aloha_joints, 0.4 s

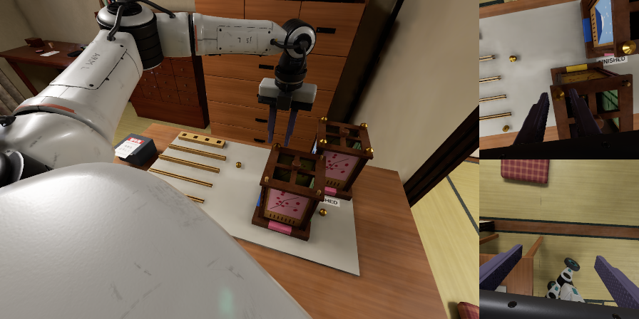R joints 154 58 -137 56 -72 115 -126, 400 -570 501, 0 0 -100, -91 -41 0, 128. L joints 107 49 -108 85 -79 86 62, 521 309 257, 1 0 -100, 46 -89 0, 36. Torso joints 391. Base. Head 46 45. Camera 126 59 623, 49 52 -70, 73 -69 0
[1.868, 0.850, -1.888, 1.488, -1.373, 1.493, 1.079, 0.28, 2.683, 1.014, -2.394, 0.971, -1.255, 2.011, -2.195, 1.00, 0.391, 0.000, 0.000, 0.000, 0.811, 0.780]

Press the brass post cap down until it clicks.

[1.836, 0.852, -1.897, 1.494, -1.391, 1.459, 1.084, 0.00, 2.683, 1.014, -2.394, 0.972, -1.255, 2.011, -2.194, 1.00, 0.391, 0.000, 0.000, 0.000, 0.808, 0.780]
